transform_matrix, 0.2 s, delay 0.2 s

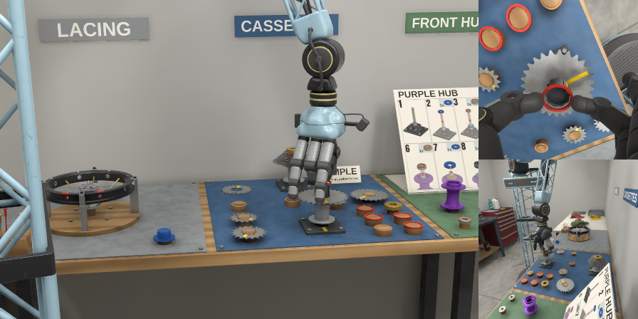R 567 270 111, 0 0 -100, -73 -68 0, 34, tips 0 -31 158, 30 95 176, 0 26 160, -30 95 176. Base. Camera -48 -920 489, 32 92 -24, 94 -33 -2
matrix: 0.682 -0.731 -0.001 0.567 -0.731 -0.682 0.000 0.270 -0.001 0.000 -1.000 0.111; gripper: 0.034; thumb: 0.000 -0.031 0.158; index: 0.030 0.095 0.176; middle: 0.000 0.026 0.160; ring: -0.030 0.095 0.176
base: 0.000 0.000 0.000

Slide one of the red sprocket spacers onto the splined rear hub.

matrix: 0.682 -0.731 -0.001 0.567 -0.731 -0.682 0.000 0.270 -0.001 0.000 -1.000 0.107; gripper: 0.019; thumb: 0.000 -0.024 0.156; middle: 0.000 0.017 0.156
